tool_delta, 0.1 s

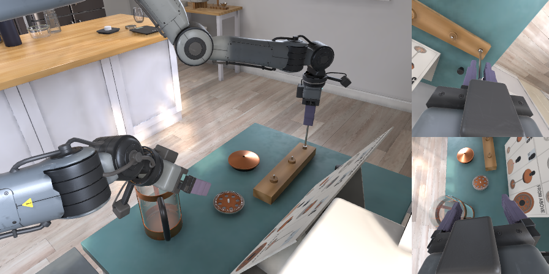R -68 422 507, 43 71 57, 80 0 -60, 94. L 304 494 865, 0 100 0, 37 0 93, 20. Base. Camera 636, -3 53 85, 100 6 0

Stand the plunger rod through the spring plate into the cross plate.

R500500500 L501500500500500500480 B500500500
